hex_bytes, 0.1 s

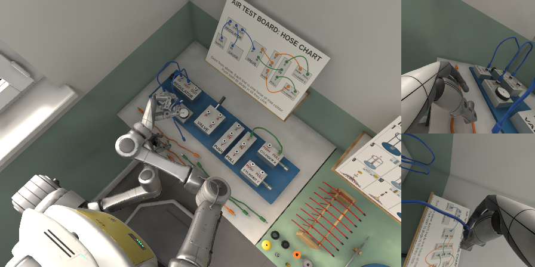R -142 910 409, 93 21 29, -23 -27 93, 0, tips 18 41 122, 19 64 124, 7 48 68, -11 47 60. L -258 1247 382, 55 55 63, 74 2 -67, 12, tips 16 -31 123, 18 -71 124, 6 -47 80, -11 -43 71. Base. Camera 2036, -7 95 31, 100 7 0

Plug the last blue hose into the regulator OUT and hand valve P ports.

7D182F7F6800800800FFF8007E68187F382481A80080D7F480080080080A8087F58138117E8E31800800800800800800800800800800800800800800800
